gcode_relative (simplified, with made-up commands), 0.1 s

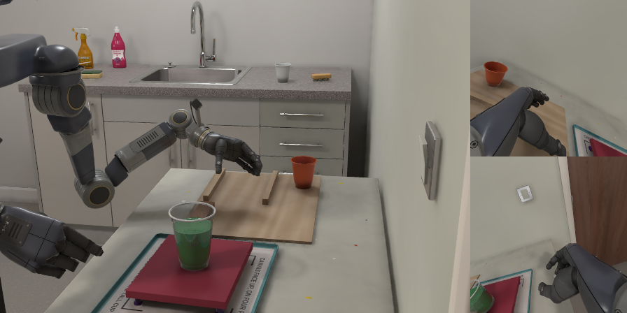R 447 -303 244, 28 74 -62, 94 -35 0, 18, tips 15 24 124, 15 70 125, 7 44 74, -10 40 66, -22 39 59. L 482 382 139, 47 -76 -44, -85 -53 1, 94, tips 15 8 124, 21 -101 125, 3 -101 126, -13 -102 122, -27 -100 105. Base. Camera 903 -991 646, -28 91 -31, 96 29 -2

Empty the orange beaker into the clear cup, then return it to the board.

T2 G91 G1 X1.8 Y21.8 Z-1.5 A0.2 B0.2 C2.0 S94.6
